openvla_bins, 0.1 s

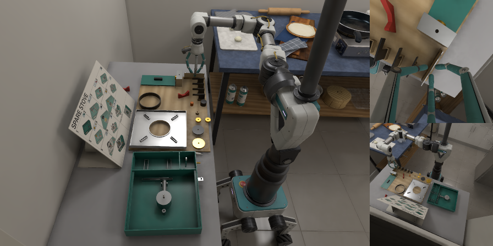R 58 -297 1485, -3 66 75, 0 -75 66, 24, tips 0 -18 199, 16 9 200, -16 9 199. Base. Camera 963, 4 -66 -75

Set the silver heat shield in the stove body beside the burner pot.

128 128 128 128 128 128 33 128 129 127 126 127 128 129 128 128 128 128 128
